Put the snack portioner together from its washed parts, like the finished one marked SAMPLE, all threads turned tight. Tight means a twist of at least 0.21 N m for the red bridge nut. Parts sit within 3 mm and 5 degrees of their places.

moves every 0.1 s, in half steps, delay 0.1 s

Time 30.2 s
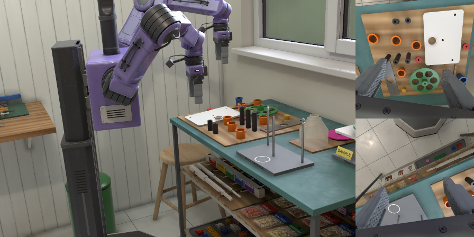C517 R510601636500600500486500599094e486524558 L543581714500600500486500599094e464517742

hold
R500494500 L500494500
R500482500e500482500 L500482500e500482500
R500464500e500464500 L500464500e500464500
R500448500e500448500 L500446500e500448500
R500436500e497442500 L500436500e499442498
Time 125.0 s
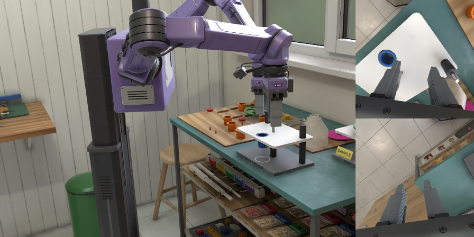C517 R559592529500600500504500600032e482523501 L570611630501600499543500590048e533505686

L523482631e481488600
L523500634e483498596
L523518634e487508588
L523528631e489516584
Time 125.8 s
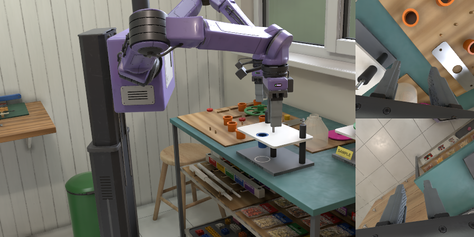C517 R559592529500600500504500600032e481523501 L578615674500600499543501590048e528508717

L522540630e486536569
L522542630e484540566
L524540628e484542563
L524540628e483544559
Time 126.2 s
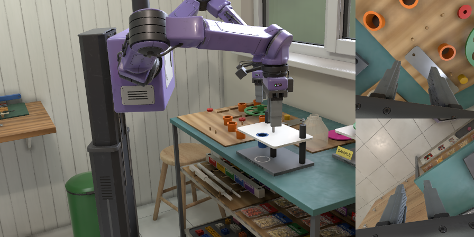C517 R559592529500600500504500600032e481523501 L582622695500600499543501590048e525515729

L524540628e483546555
L522540630e485548551
L522540630e487552547
L521540628e488552541
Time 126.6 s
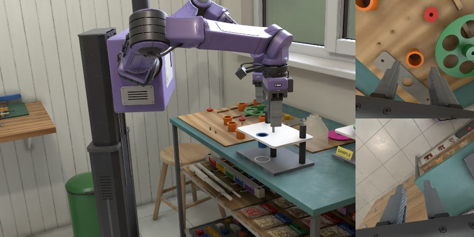C517 R559592529500600500504500600032e481523501 L585629717500600499543501590048e522523738

L523540627e491554536
L522538622e496552528
L519532605e500546520
L514524581e502536513
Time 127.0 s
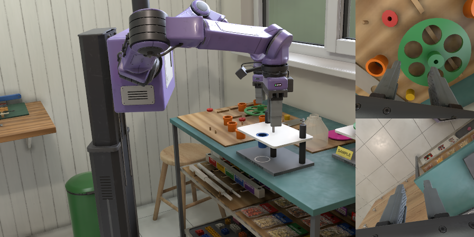C517 R559592529500600500504500600032e481523501 L589636738500600499543501590048e521532743

L508514549e500520507
Le502510503
hold
hold
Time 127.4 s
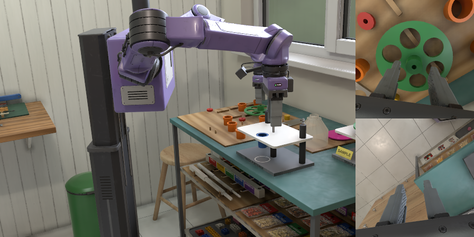C517 R559592529500600500504500600032e481523501 L590637744500600500543500590048e521535744

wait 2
L502516499
L500532497
L500544497501500502500
L500544497
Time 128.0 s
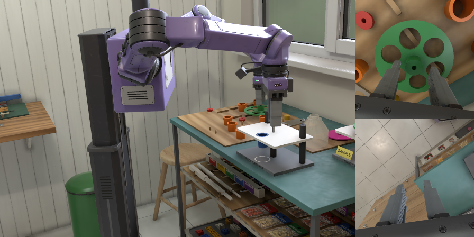C517 R559592529500600500504500600032e482523501 L590641744500600500543500590048e523536743

L502530499
hold
L500504500
L498502501500500500460
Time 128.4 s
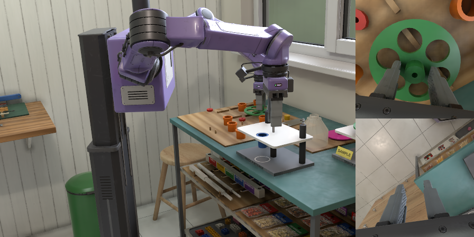C517 R559592529500600500504500600032e482523501 L590645743500600500543500590048e525538742

L498500501500500500460
L500500500500500500469
hold
hold
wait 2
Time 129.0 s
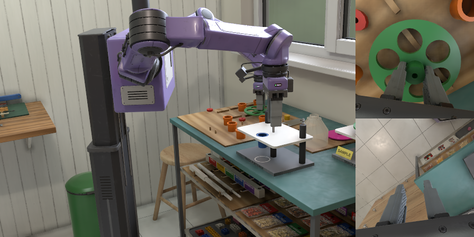C517 R559592529500600500504500600032e482523501 L590646743500600500543500590031e525538742

hold
L499474498
L499448491
L495426459500504500500e475458506
L491420423500510500500
L487428391500514500500
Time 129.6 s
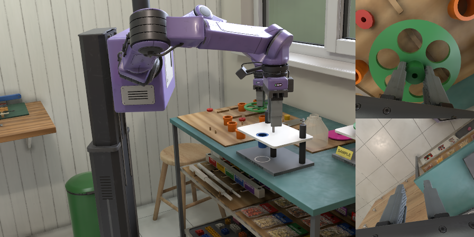C517 R559592529500600500504500600032e482523501 L590636738500600500545500589031e521532743

L487438376500516500500
L485446367500516500500e509446464
L486448365498516501500e513452461
L486448365498516501500e516454457
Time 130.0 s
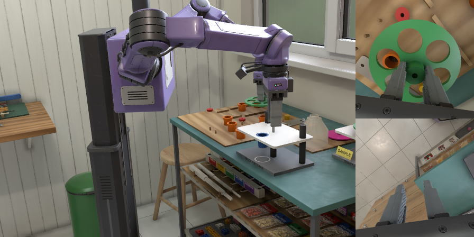C517 R559592529500600500504500600032e482523501 L588627719501600501552499585031e522522737

L484448366498516501500e518456450
L484448366500514500500e519458444
L484450366500516500500e519460442
L486450365500516500500e520464439
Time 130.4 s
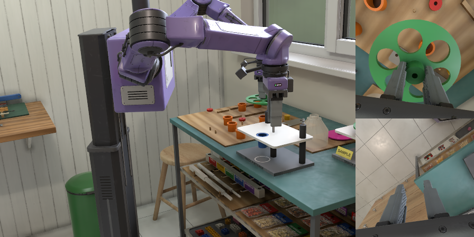C517 R559592529500600500504500600032e482523501 L585617694500600501560499580031e525515728

L484448366498516501500
L484448366498516501500
L484448366498516501500
L484450366500516500500e519476427
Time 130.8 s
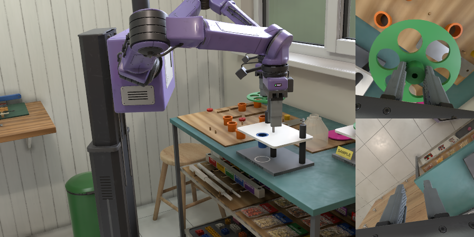C517 R559592529500600500504500600032e482523501 L583610674500600500567500574031e528509717

L486450365500516500500
L486454365500516500500
L485460363498516501500
L485470360498516501500
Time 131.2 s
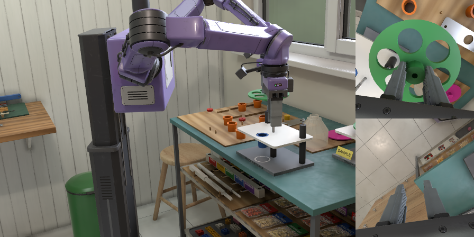C517 R559592529500600500504500600032e482523501 L581601651500600501574499568031e531506703

L485480360497516500500e520506409
L485494360499516498500e524518406
L486508365499516498500
L487520386498514501500
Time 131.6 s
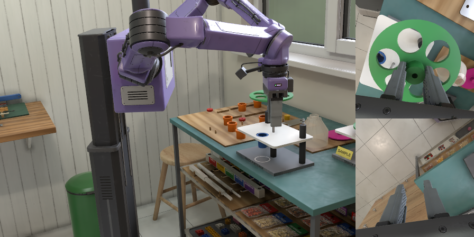C517 R559592529500600500504500600032e481523501 L579599628500600501580500561031e535508686

L491524413497510500500
L495518449
L498508477499502498500
hold
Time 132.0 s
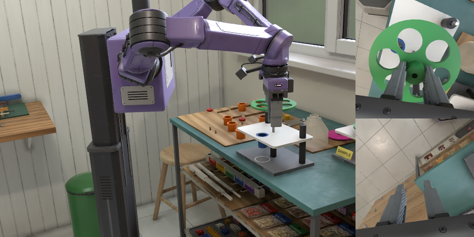C517 R560592529500600500504500600032e481523501 L577602613500600500583500556031e537511677

hold
hold
hold
L500510503
L501520504
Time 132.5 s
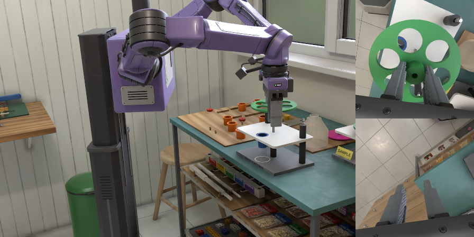C517 R559592529500600500504500600032e482523501 L577602613500600500583500556031e537511677

L501526504
L500524503
hold
L498508501
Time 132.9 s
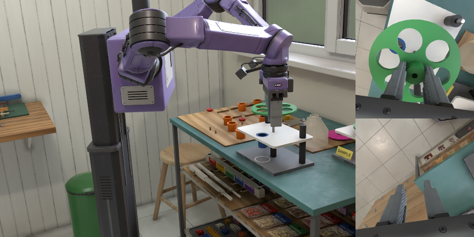C517 R559592529500600500504500600032e481523501 L577606613500600500583500556031e538513677

hold
hold
hold
L501520502
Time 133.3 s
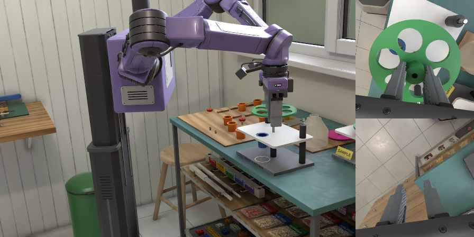C517 R559592529500600500504500600032e481523501 L577607613500600500583500556031e538513677

L501542502
L501562502
L501564502
L501554502e516530491
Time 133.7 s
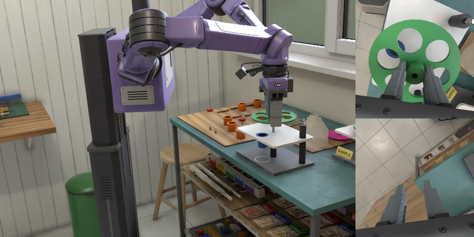C517 R559592529500600500504500600032e481523501 L577615613500600500583500556031e540517675

L501540502500500500513
L500522503
L498510501
hold
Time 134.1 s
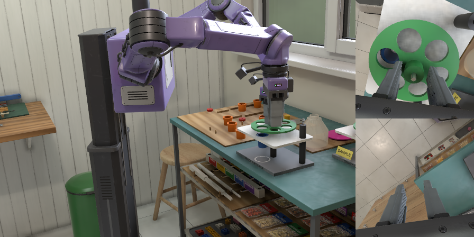C517 R560592529500600500504500600032e481523501 L577620614500600500583500556044e542520674

hold
hold
L500500500
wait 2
L500476503
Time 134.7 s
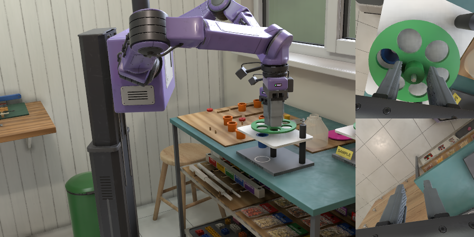C517 R559592529500600500504500600032e481523501 L577621614500600500583500556044e542520674

L497452510500502500513
L488436538500508500500
L476438572500514500500
L465452602500520500500
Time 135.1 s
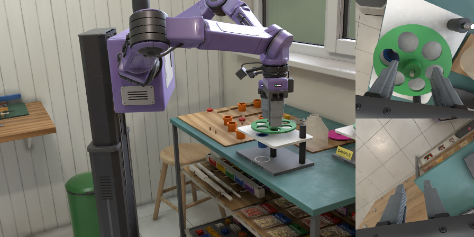C517 R559592528500600500504500600032e481523501 L576612619500600500585500553057e539513680

L460470618500522500500e470458613
L458488627500522500500
L457504628501522502500
L459524624501522502500
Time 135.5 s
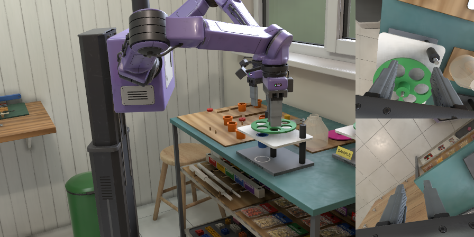C517 R559592529500600500504500600032e481523501 L569608639501600500591500542057e533507699

L458544619501522502500e476508596
L460560615501522502500e481520590
L460568613501522502500e482526585
L461570610500522500500e480530581
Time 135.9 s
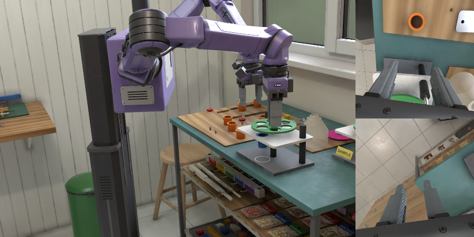C517 R559592529500600500504500600032e481523501 L562619661500600500596500528057e529509715

L463570609500520500500e477532578
L461570607500520500500e473536576
L463570609503520500500e472538574
L463570609503520500500
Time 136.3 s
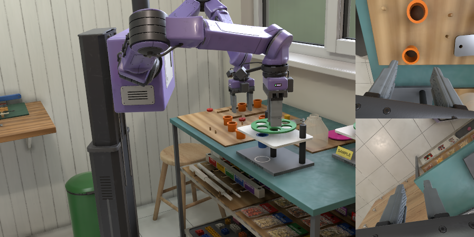C517 R559592529500600500504500600032e481523501 L556629677500600499598500518057e525515729

L465568605502518499500
L469558587500516500500
L476544566500512500500
L485526541
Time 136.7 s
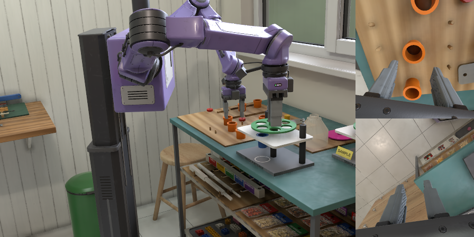C517 R559592529500600500504500600032e481523501 L551639693500600499600500508057e519521739

Le489510513
hold
hold
hold
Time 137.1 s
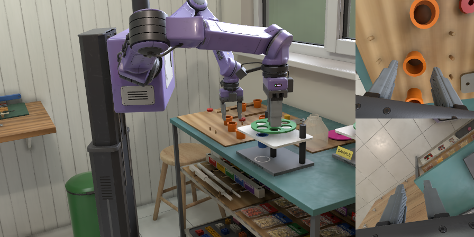C517 R559592529500600500504500600032e481523501 L550641695500600500600500507057e518523741

hold
L500510500
L500522497
L500530497
L500530497500502500500
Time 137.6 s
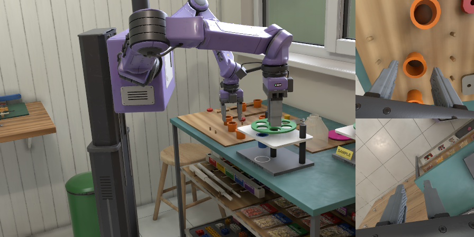C517 R559592529500600500504500600032e481523501 L550644695500600500600500507057e520524740

L500522500
hold
hold
L500500500500500500460
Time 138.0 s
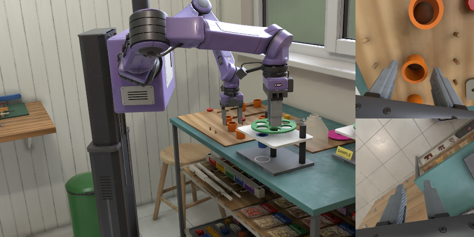C517 R559592529500600500504500600032e481523501 L550646695500600500600500506057e522526739

L500500500500500500460
L500500500500500500460
L500500500500500500490
L500500500500500500490
L500500500500500500490
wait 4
L501474494e488488504
L504452482e483474500
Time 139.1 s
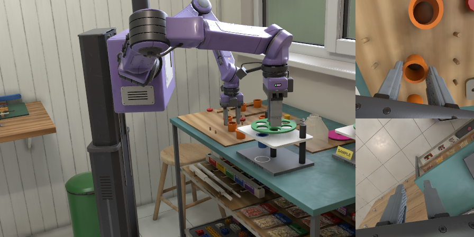C517 R559592529500600500504500600032e481523501 L550646695500600500600500506042e522525739

L509434451500506500500e496464481
L513432419500514500500e518462457
L519432393500520500500e536462437
L522436380500522500500e543466427
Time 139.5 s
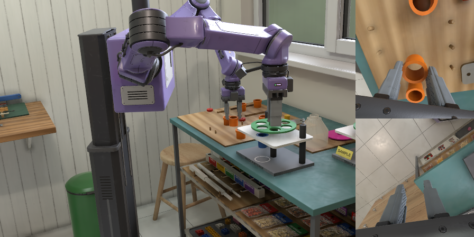C517 R559592529500600500504500600032e481523501 L552636686500600500600500502042e523519734

L523440375500522500500e544472424
L521440376498522501500
L522440373498522501500
L522440373498522501500
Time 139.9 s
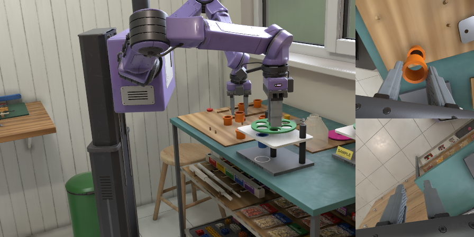C517 R559592529500600500504500600032e482523501 L556625665500600501599500489042e530514720

L522440373498522501500e531486421
L522440373498522501500e528492423
L525442374497522500500e526498420
L523448372497524500500e524502414
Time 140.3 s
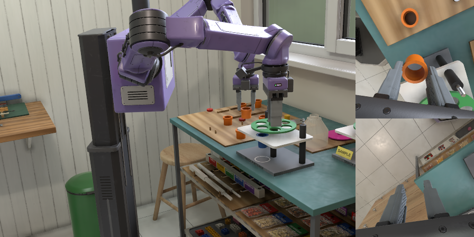C517 R559592529500600500504500600032e482523501 L559615644499600501597501476042e535512706

L524454369499524498500e525508408
L524460369500522500500
L522476370500522500500
L522494380497520500500
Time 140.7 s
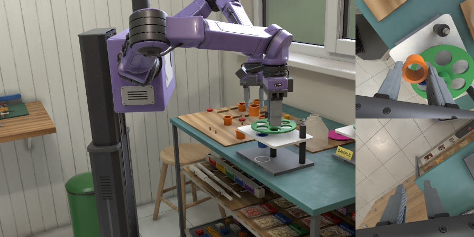C517 R559592529500600500504500600032e482523501 L564607622500600501593501464042e539514689

L515522415497516500500
L509540454
L504538485
hold
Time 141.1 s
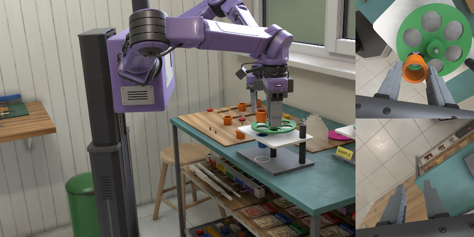C517 R559592528500600500504500600032e482523501 L566611608499600501590501456042e542519679

hold
hold
hold
hold
L500502500503500493500
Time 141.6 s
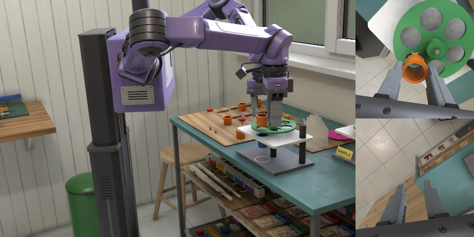C517 R559592529500600500504500600032e482523501 L566613608500600500590500456042e542519679

L498506501505500489500
L497506500507500485500
L496508501507500485500
L497508500505500489500e494494485
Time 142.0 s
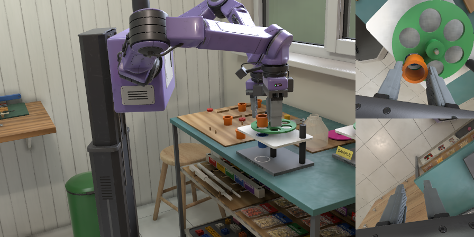C517 R559592529500600500504500600032e482523501 L566614608507600503590496456042e540517676

L497510500e499502491
L497514500e505510496
L498514501498500504500e508514504
L500512500497500510500
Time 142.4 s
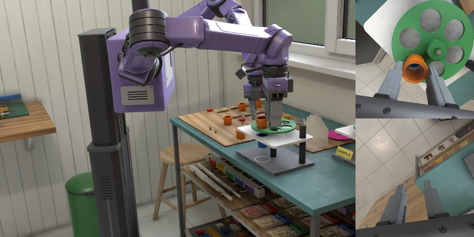C517 R559592529500600500504500600032e481523501 L566615608509600504589494456042e541518675

L503510500495500514500
L504512502493500515500
L504512502494500512500
L502514503
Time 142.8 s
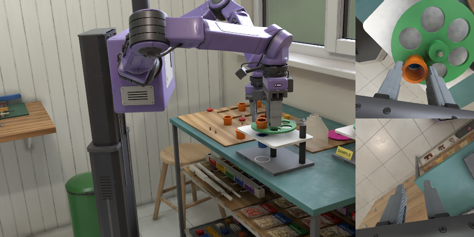C517 R559592529500600500504500600032e481523501 L566617608502600501590499456042e543522678

L501514502
L500514500
L499514498
L500514500500500500510
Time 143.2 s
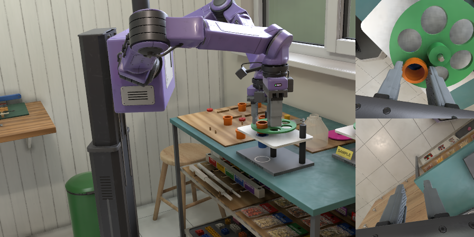C517 R559592529500600500504500600032e481523501 L566620609500600500590500456042e544523678

hold
hold
hold
hold
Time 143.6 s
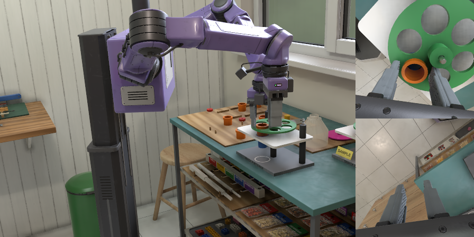C517 R559592529500600500504500600032e481523501 L566621609500600500590500456052e544524677

L500476500
L499452506500498500505
L495436531500490500500
L489442563500478500500
L484466588500468500500e478452575
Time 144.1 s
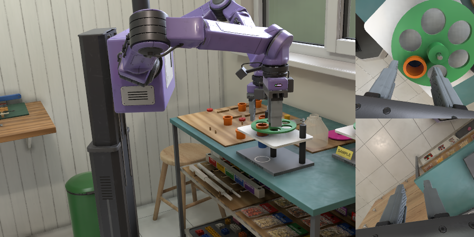C517 R559592529500600500504500600032e481523501 L566614611500600500591500459057e541517682

L482494602500462500500e479464580
L480520613500458500500e479472580
L479532621501454502500e476476579
L477538625501454502500e472480577
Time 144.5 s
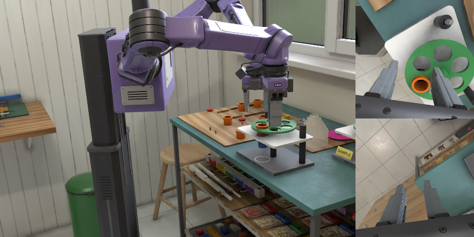C517 R559592529500600500504500600032e481523501 L563613628500600500598500480057e538512696

L477540628501452502500e471482576
L477540628500452500500e467486573
L478540630500452500500e466488572
L478540630503454500500e464492570
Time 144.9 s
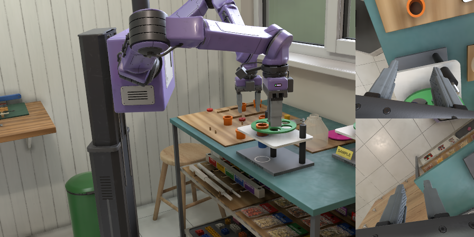C517 R559592529500600500504500600032e481523501 L559620650500600499600500508057e532509709

L477540628503454500500
L477540628501454502500
L477540628500452500500
L477540628500452500500e459502559
